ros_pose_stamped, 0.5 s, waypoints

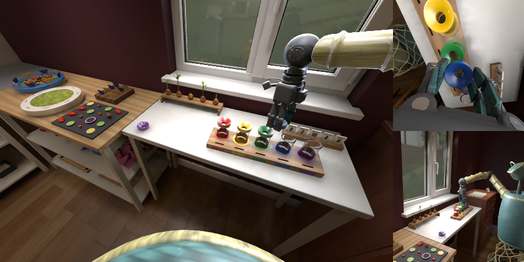R 630 -178 954, -7 -8 -99, 77 -64 -1, 55. Base. Camera 132 19 1299, 73 17 -67, 23 -97 0
pose: {position: {x: 0.6300, y: -0.1776, z: 0.9538}, orientation: {x: 0.903, y: 0.426, z: -0.049, w: 0.020}}
gripper: {position: 0.0549}
base: {forward: 0.0000, left: 0.0000, turn_left: 0.000}

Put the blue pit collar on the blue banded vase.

pose: {position: {x: 0.6170, y: -0.2285, z: 0.9258}, orientation: {x: 0.903, y: 0.425, z: -0.057, w: 0.026}}
gripper: {position: 0.0521}
